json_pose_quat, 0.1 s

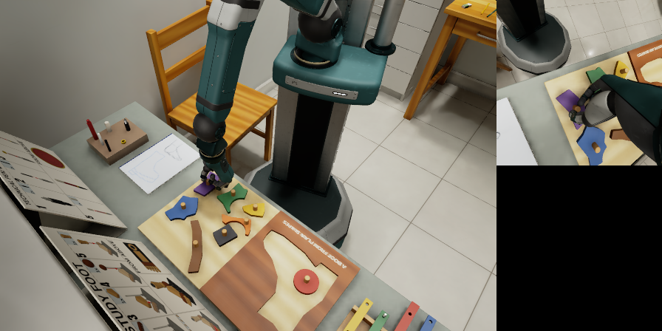R 446 -179 40, 6 -60 -80, -8 80 -60, 0, tips 17 39 123, 18 61 108, 6 43 74. Base. Camera 975 164 814, -61 -25 -75, -38 93 0
{"arm": {"position": [0.446, -0.179, 0.040], "rotation": [0.015, -0.046, 0.947, -0.317], "gripper": 0.000, "thumb": [0.017, 0.039, 0.123], "index": [0.018, 0.061, 0.108], "middle": [0.006, 0.043, 0.074]}, "base": [0.000, 0.000, 0.000]}

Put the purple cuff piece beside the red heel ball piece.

{"arm": {"position": [0.446, -0.179, 0.060], "thumb": [0.017, 0.042, 0.122], "index": [0.019, 0.059, 0.108], "middle": [0.006, 0.044, 0.075]}}
